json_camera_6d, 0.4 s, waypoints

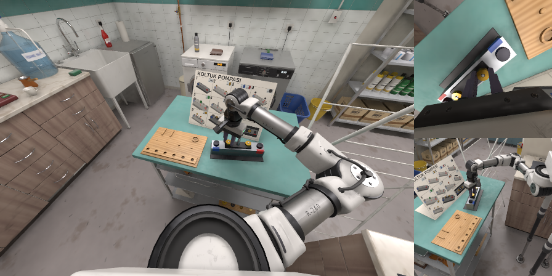R 102 15 647, 0 66 75, -81 -44 39, 24. Camera 1462, 0 -66 -75
{"arm": {"position": [0.102, 0.015, 0.647], "rotation": [-0.584, 0.608, -0.537, -0.812, -0.439, 0.385], "gripper": 0.024}}

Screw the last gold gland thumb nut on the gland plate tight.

{"arm": {"position": [0.102, 0.015, 0.647], "rotation": [-1.000, -0.005, 0.000, 0.003, -0.747, 0.665], "gripper": 0.000}}
